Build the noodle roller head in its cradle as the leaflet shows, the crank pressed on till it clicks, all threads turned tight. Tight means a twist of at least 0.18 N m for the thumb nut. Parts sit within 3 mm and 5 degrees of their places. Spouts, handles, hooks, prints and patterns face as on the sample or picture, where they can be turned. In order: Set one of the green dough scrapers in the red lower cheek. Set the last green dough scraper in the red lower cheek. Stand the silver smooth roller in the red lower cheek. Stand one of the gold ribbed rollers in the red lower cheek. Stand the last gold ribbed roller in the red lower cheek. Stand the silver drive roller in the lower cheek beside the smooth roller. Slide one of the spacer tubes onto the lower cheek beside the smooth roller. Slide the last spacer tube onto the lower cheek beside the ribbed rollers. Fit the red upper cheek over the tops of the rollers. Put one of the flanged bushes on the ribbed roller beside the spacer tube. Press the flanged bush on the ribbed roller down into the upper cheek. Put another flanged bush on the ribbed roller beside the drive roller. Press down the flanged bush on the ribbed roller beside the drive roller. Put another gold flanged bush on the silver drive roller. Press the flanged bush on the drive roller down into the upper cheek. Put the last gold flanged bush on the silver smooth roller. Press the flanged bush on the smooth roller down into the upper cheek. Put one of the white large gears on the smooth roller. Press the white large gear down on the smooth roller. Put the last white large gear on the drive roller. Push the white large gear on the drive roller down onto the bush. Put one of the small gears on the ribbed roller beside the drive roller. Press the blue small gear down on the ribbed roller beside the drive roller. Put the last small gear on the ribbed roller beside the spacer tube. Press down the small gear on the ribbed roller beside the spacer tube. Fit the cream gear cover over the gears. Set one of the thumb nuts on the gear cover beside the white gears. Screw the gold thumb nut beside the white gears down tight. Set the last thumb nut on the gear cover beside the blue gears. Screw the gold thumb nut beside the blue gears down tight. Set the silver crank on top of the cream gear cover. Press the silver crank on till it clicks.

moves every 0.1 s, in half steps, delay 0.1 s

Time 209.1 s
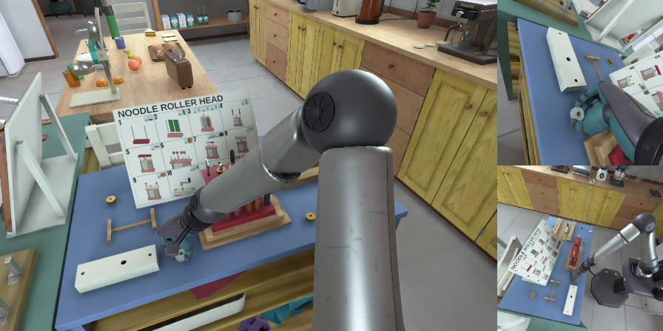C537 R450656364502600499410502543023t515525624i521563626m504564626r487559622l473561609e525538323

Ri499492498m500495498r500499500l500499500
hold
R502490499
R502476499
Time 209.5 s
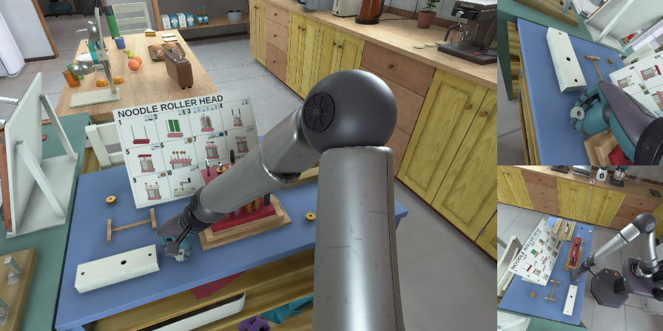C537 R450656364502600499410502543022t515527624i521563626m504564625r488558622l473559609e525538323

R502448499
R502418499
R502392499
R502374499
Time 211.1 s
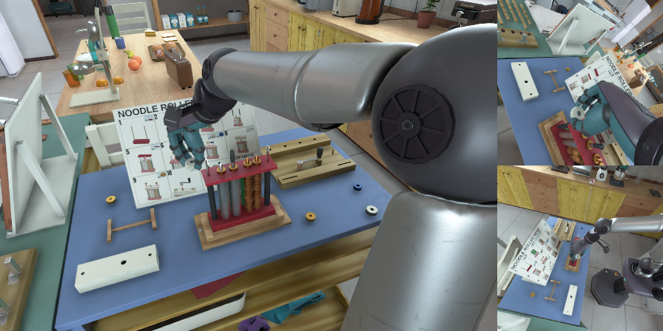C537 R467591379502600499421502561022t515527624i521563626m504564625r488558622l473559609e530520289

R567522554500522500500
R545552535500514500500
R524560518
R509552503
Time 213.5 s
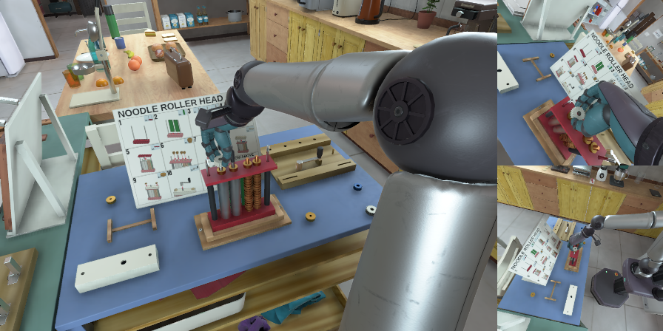C537 R478600390500600498430501572022t515527624i521563626m504564625r488558622l473559609e533522295

R502512499
R502512499
R502514499
R502498499
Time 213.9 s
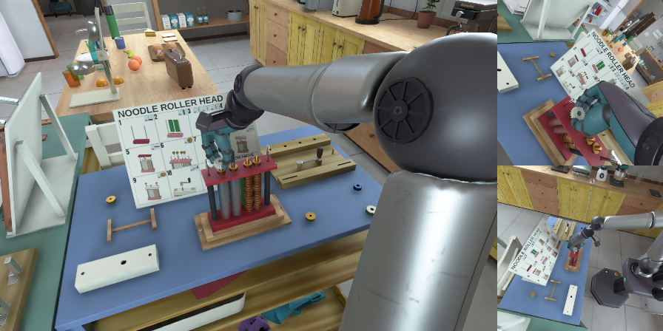C537 R478602390500600498430501572022t515527624i521563626m504564625r488558622l473559609e533523296

hold
hold
hold
hold
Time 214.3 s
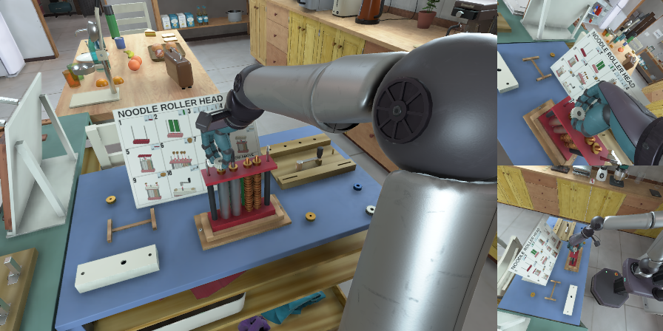C537 R478602390500600498430501572022t515527624i521563626m504564625r488558622l473559609e533523296

hold
R503508498
R503516498t501519494i499489496m501494498
R503524498t502523493i499486495m501493498
R502530496
R503534498
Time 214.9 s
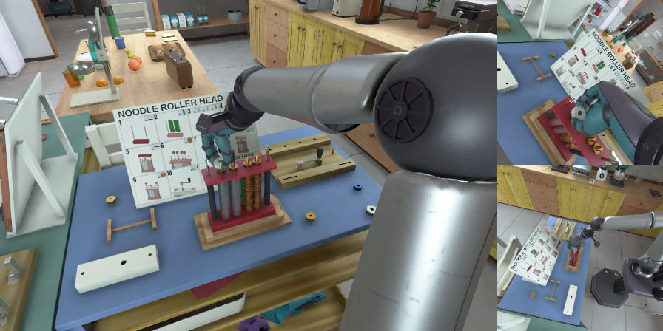C537 R478603390500600499430501572021t515527624i521562625m504564625r488558622l473559609e533523296

R503534498
R504528499
Rt500518494i500489497m500493498r500498500l500498500
hold
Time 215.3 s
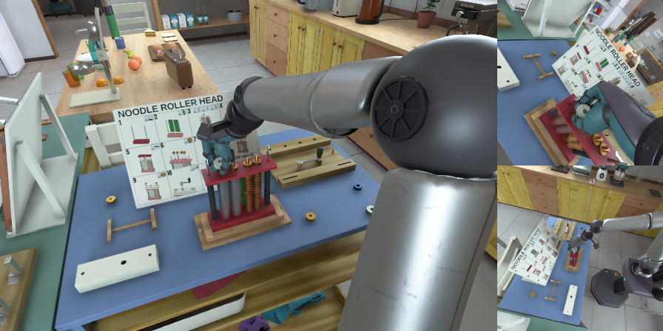C537 R478607390500600499430501571011t516533623i520557623m504561624r488557622l473559609e533523298

hold
Ri499492497
hold
Rt500510497i500496498m500497499
R506506501t500501500i501500500m500499500
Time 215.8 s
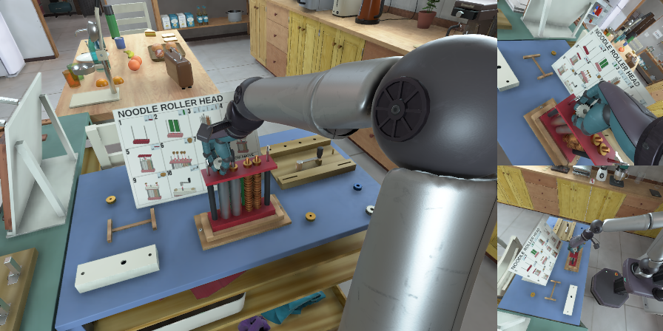C537 R478607390500600499430501572011t516533623i521556624m504560624r488556622l473557609e533523298

R506496501t500498500i500502500m500502500r500502500l500502500
R504480502t499496500i500504500m500504500r500505500l500505500
R503448501t499489500i500514501m500511500r500517500l499514500
R503412501t498486501i500518501m500512501r500514500l499513501
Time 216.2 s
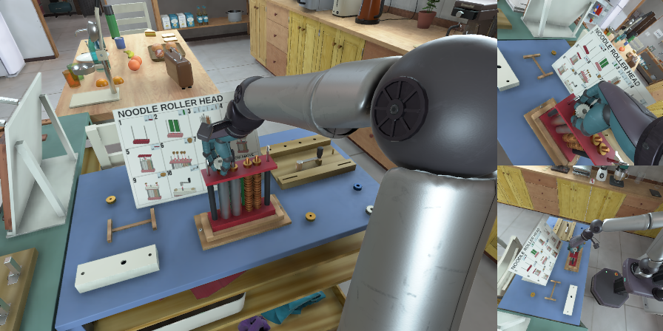C537 R478606390500600498430501572016t517530623i521559624m504563624r488558622l473560609e533523297

R511386495t498488500i499516500r500510500l500512500
R525376491500502500500t499497500i499506500r500506500l500507500
R554400484t500502500i500499500
R586448475500504500500l500502500
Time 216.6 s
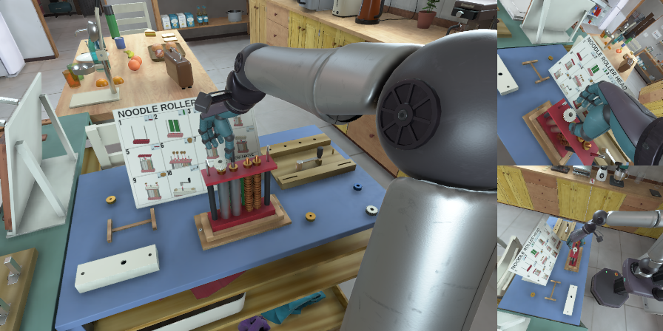C537 R480590390500600498430501572045t515516624i521578625m504574625r487573622l472575609e532521292

R609500469500504500500
R620540467500506500500
R621562469500506500500
R620572472499506498500
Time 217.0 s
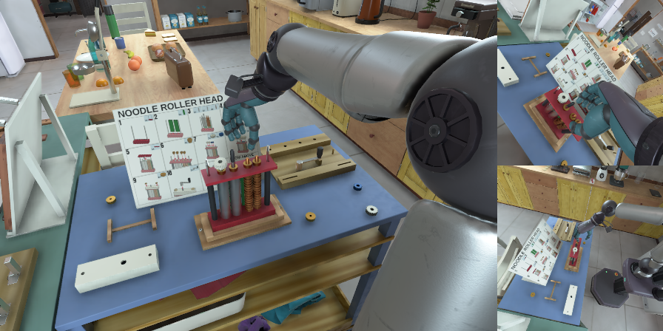C537 R495586386500600499432501573041t515519624i521575625m504574625r487575622l472577609e533519283

R621574476499506498500
R619574482
R620576486500506500500
R619576492500506500500
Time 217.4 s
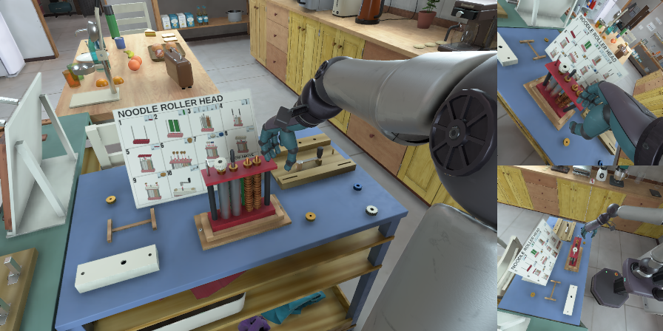C537 R515598382501600498435502576041t515519624i521575625m504574625r487575622l472577609e535519281

R620576498502506499500
R620576505502506499500
R619576513500506500500
R617576519499506498500
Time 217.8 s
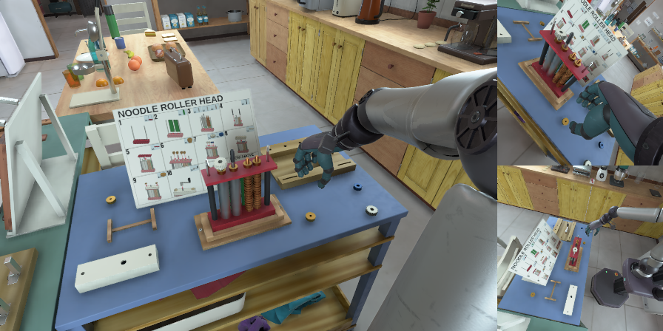C537 R535611382500600499437501578041t515519624i521575625m504574625r487575622l472577609e543521285

R617574526e582542552
R615574533501504497500
R613574538502506499500
R613574541502506499500
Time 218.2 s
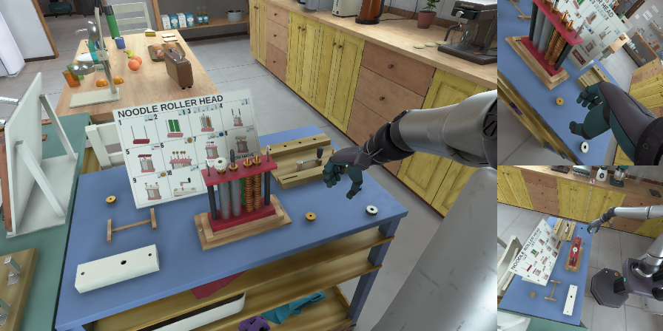C537 R555624387501600498439502580041t515519624i521575625m504574625r487575622l472577609e555527294

R609574543500506500500
R606574541502506499500
R592572535
R575570527502504499500
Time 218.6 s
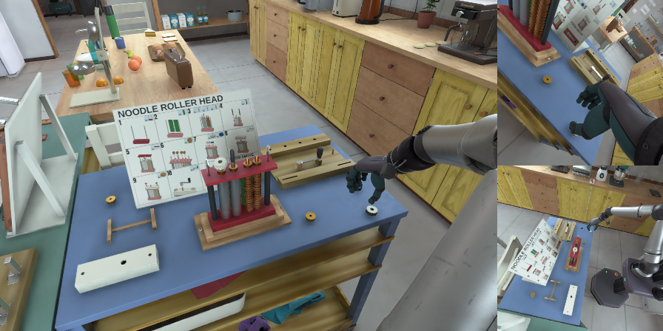C537 R573636394501600498442502581041t515519624i521575625m504574625r487575622l472577609e568538304

R551560519
R528548510
R512532504
hold
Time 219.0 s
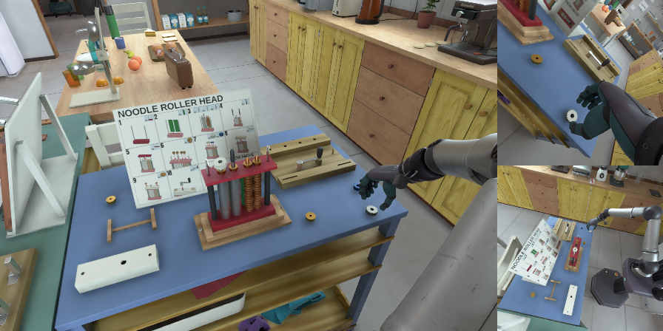C537 R583647399501600498443502582041t515519624i521575625m504574625r487575622l472577609e575547309

hold
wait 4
R498498497
hold
R498498497
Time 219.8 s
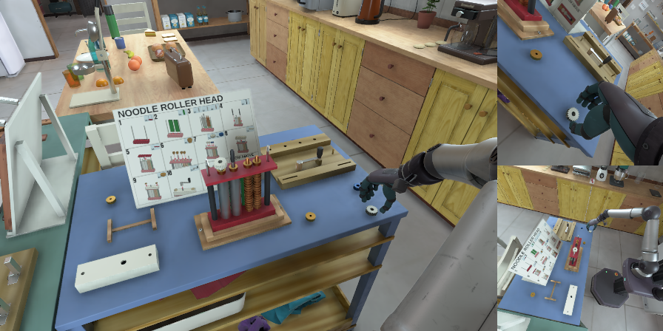C537 R584650399501600499443502582041t515519624i521575625m504574625r487575622l472577609e576549310

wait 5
R492482495t500511500i500489500m500489500r500487500l500488500
R485464491
R462440482t500511500i500488500m500488500r500487499l500488500
R439426473t500509500i500495500m500495500
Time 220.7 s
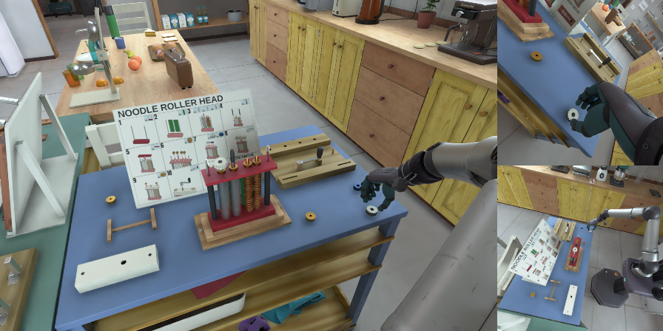C537 R583647398501600499443502582025t515527624i521567625m504566625r487565622l472568609e575547309

R414420463t500503500i500495500m500495500r500496500l500495500
R401422458500498500500t500503500i500496500m500496500
R391424454i500499500m500499500
R390426452t501510497i499495498m500498499
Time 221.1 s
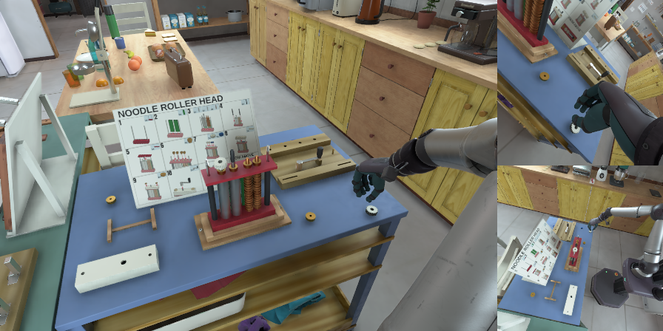C537 R571635393501600499443502582011t515534624i521559625m504559625r487559622l472560609e566536302

R387426455501498502500t500503499i500498499
R386426457t501509497i500494499m500496499
R383426464t501513495i500492498m500495499
R382426470500498500500t501515494i499492497m500496499
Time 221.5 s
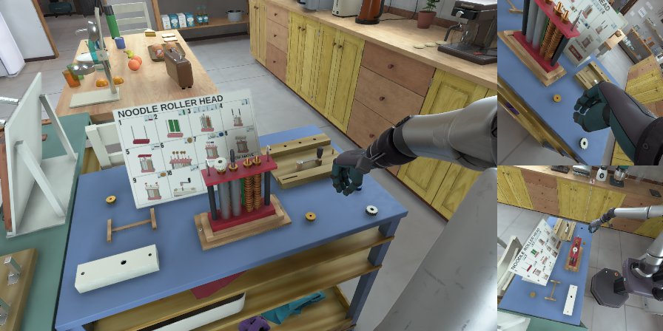C537 R553623386501600500443501582001t516540622i521555624m504556624r487558622l472560609e554526292

R382426477t499492503i500504501m500503501
R381424482501496502500
R384424490t500492503
R382424496
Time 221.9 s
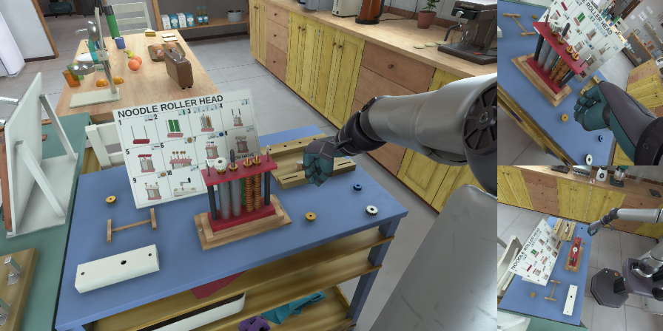C537 R533611382501600500442501581002t515539623i521557625m504556625r487558622l472560609e541520283

R382426506
R381426511500498500500
R383426519
R384426523501498502500
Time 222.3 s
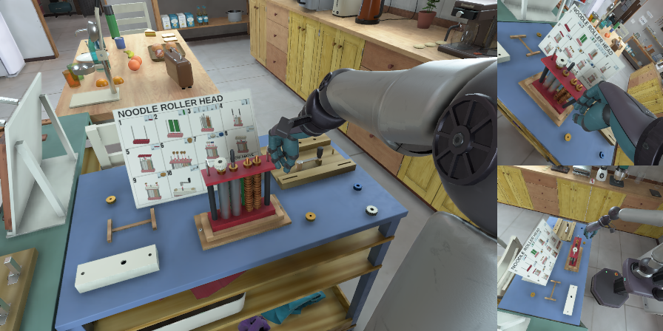C537 R513598382501600500441500581006t515536624i521558625m504557625r487558622l472560609e534518278

R383428526
R383438526501498502500
R388470526501498502500
R398508524
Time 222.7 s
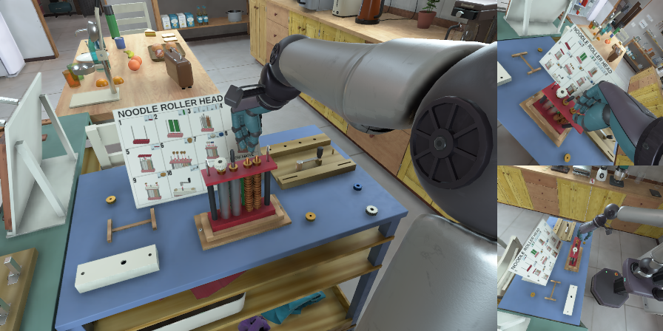C537 R493587386500600500440500580006t515536624i521558625m504557625r487558622l472560609e531518281

R427544517
R456562510
R482560502
R494546499
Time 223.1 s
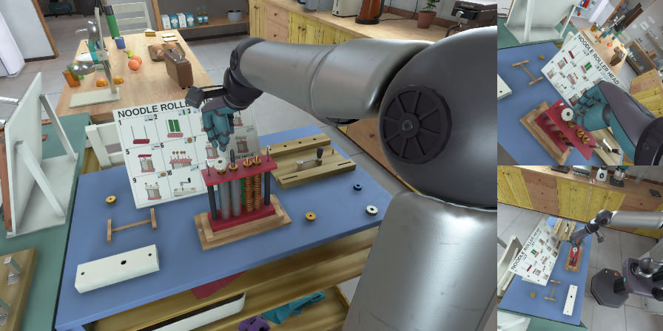C537 R479591389500600500440500580006t515536624i521558625m504557625r487558622l472560609e530520289

R502526499
hold
hold
hold
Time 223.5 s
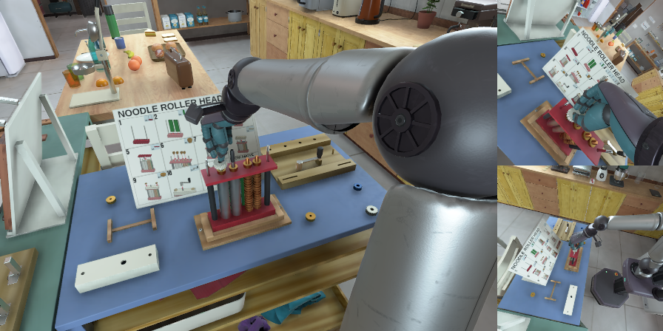C537 R478597389500600501440499580006t515536624i521558625m504557625r487558622l472560609e531521291

hold
hold
hold
R503500498
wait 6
R502502499
R503506498
R503510498
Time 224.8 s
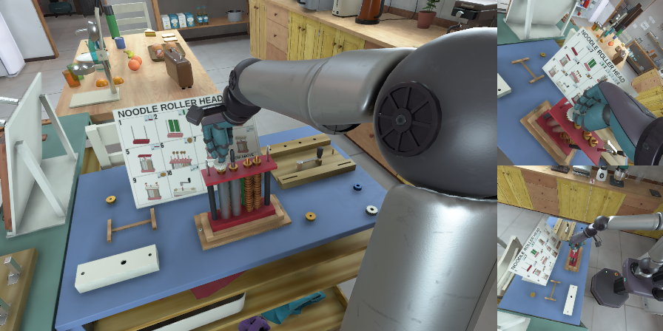C537 R479597389500600501440499580006t515536624i521558625m504557625r487558622l472560609e531521291

R503512498
R502514499
R502514499
R502516499m500501501
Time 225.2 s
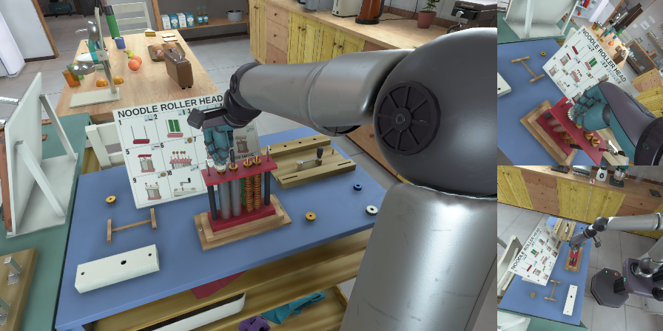C537 R479599389500600501440499580006t515536624i521557625m504556624r487558622l472560609e531521291

R502520499
R503524498m500502502
R502528496i500500501
R502530496m500503502
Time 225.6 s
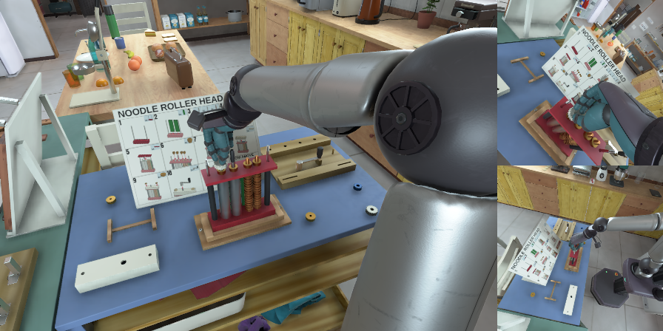C537 R479600390499600502440498580006t515536624i521557625m504556624r487558622l472560609e531521292

R502532496
R503530498
Ri500501500m500503502
R500500500500500500500
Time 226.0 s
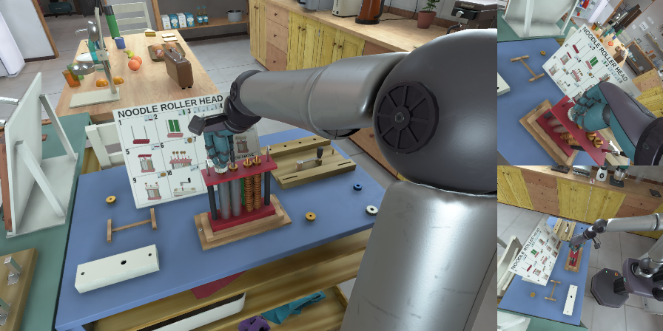C537 R479602390499600502440498580005t515536624i521557626m504556625r487558622l472560609e531521292

R502500499m500504502
hold
hold
hold
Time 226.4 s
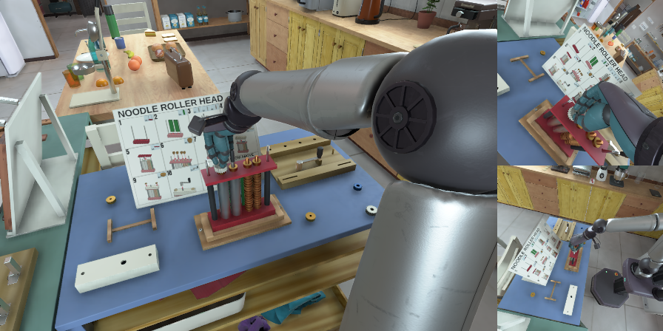C537 R479602390499600502440498580006t515537624i521558626m504557625r487558622l472560609e531521292

hold
R502498496497498499500t500499500i500501500m499504501l500501500
R502482496t500487500i500513500m500514500r500512500l500511500
R503462498t500483500i500517500m500523500l500512500
R512428500m500517499r500510500l500510500
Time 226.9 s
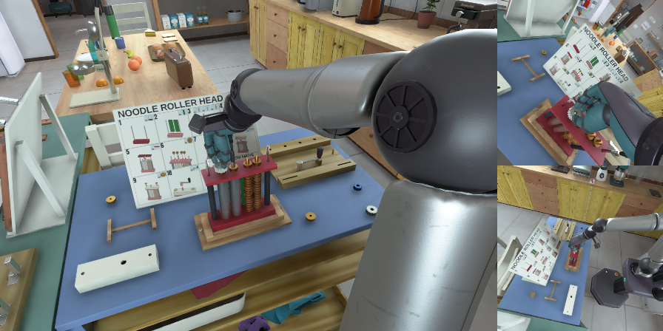C537 R479601390500600501439499579021t515530625i521565626m504567626r487565622l472566610e531521292

R524404501m500505500r500508500l500508500
R557406503500502500500m500497500
R590428506
R620470508
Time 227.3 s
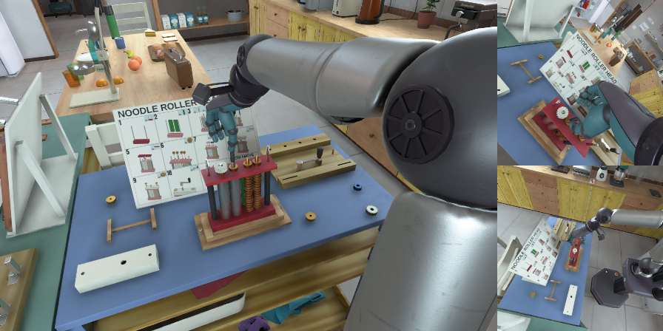C537 R484587390500600501439499580041t515520624i521575626m504576626r487575622l472576610e531520288

R632504509498502501500
R638530510497502499500
R640540509
R640542509
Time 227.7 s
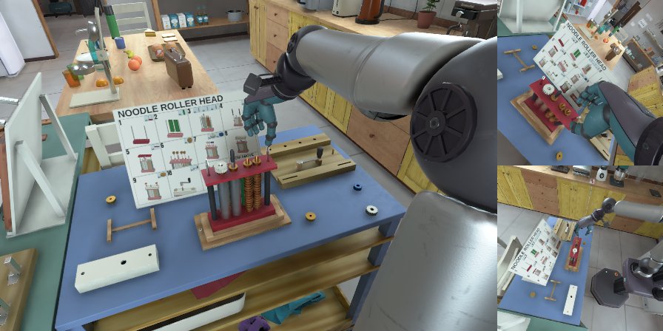C537 R506587392500600500440500580041t515519624i521575626m504575626r487575622l472577610e535520286

R637542508
R637542508499502498500
R637544508
R637544508
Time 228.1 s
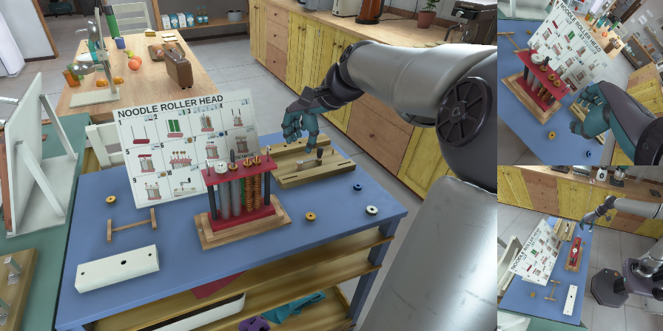C537 R529594394500600499441501581041t515519624i521575626m504575626r487575622l472577610e541521289

R639544507499502498500
R639542507
R637542508e569534529
R636544507497502499500
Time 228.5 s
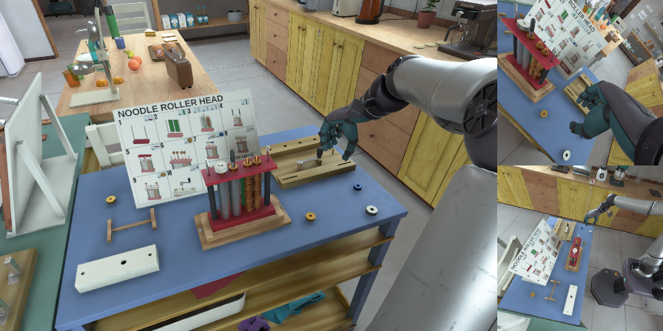C537 R552602397501600498442502581041t515519624i521575626m504575626r487575622l472577610e550525294

R634548508
R624564507
R611580506500502500500
R586604504
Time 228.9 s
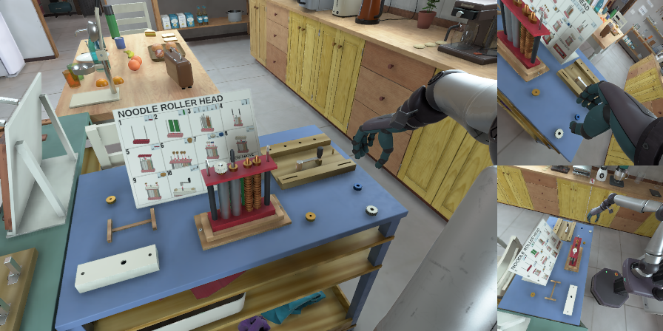C537 R573611399501600497442503581041t515519624i521575626m504575626r487575622l472577610e561532299

R560620501
R534630497
R514630496
R504616495
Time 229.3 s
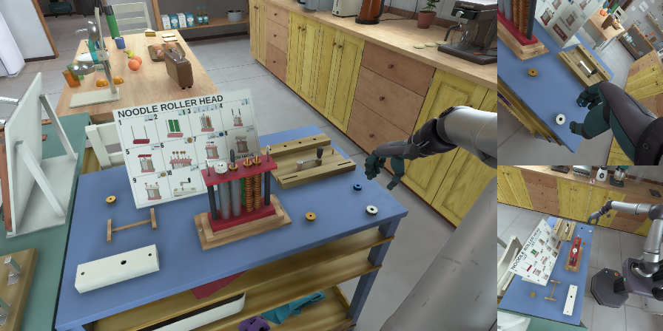C537 R584631399500600497443503582041t515519624i521575626m504575626r487575622l472577610e571541305

R499598496
R499574496
R498550497
R498528497
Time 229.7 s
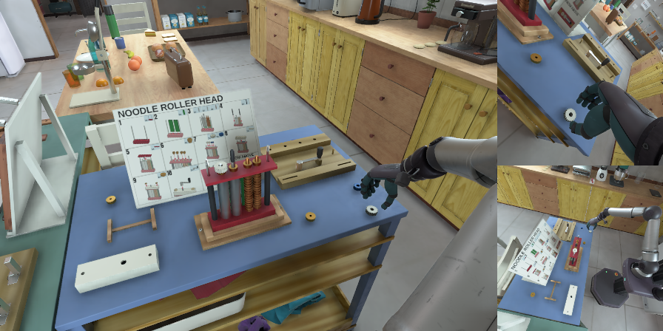C537 R584647399501600497443503582041t515519624i521575626m504575626r487575622l472577610e577548309

hold
hold
hold
R499498498
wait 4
R496496498
hold
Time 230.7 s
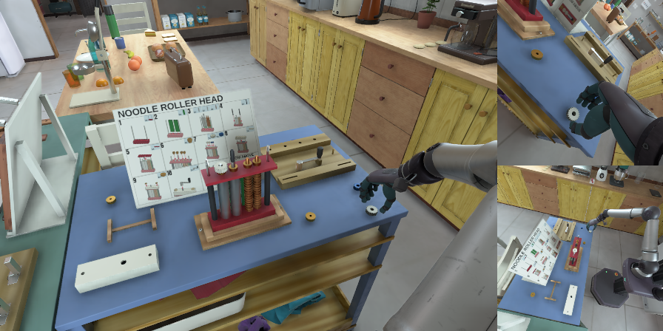C537 R584650399501600497443503582041t515519624i521575626m504575626r487575622l472577610e578550309

hold
R499498498
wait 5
R499512498t500506500i500494500m500494500r500495500l500496500
R499524498502502499500
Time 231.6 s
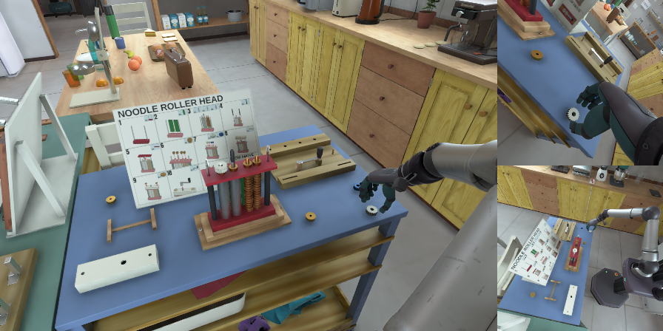C537 R584650399501600497443503582041t515519624i521575626m504575626r487575622l472577610e578550309

R499532498t500505500i500494500m500494500r500494500
R501530497t500504500i500494500m500494500r500494500l500496500
R501520497t500504500i500494500m500494500r500494500l500496500
Rt500504500i500494500m500494500r500494500l500495500
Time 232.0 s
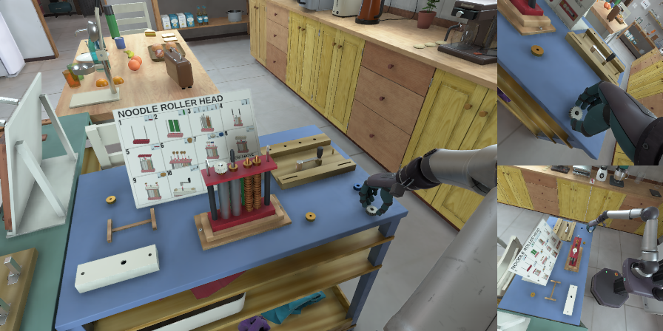C537 R584654399501600498443503582027t515526624i521567626m504567626r487568622l472572610e579552310

R498502497t500503499i500498499m500499499r500493500l500491500
Rt501508498i500497499m500499499
Rt501513496i499495498m500498498
Rt501513497i499494498m500497499
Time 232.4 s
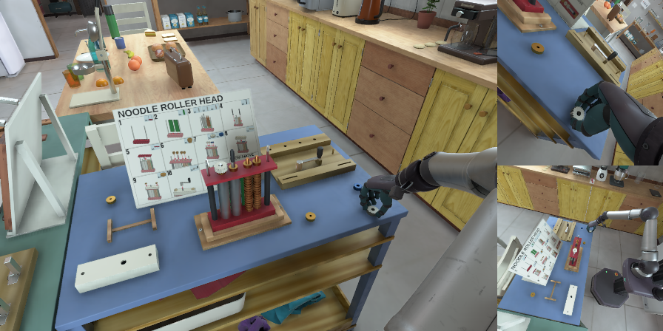C537 R584655399501600498443503582024t515526624i521564626m504565625r487560622l472563610e580553311

Ri500493498m500495499l500499500
hold
hold
Ri499493498
R499490498
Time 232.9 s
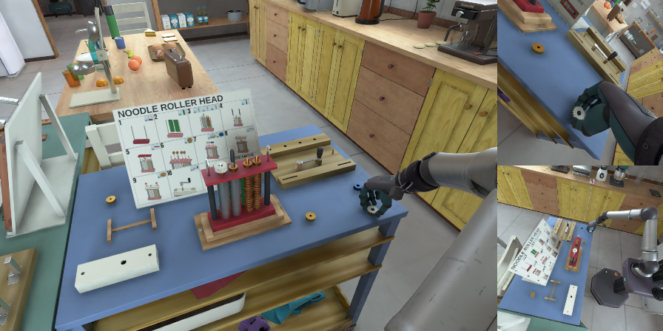C537 R584655399501600498443502582022t515528624i522564625m503565626r487559622l473561610e580553310

R499472498
R495444496
R486412493t500510497i500494498m501496498
R470390486t500508498i500495499
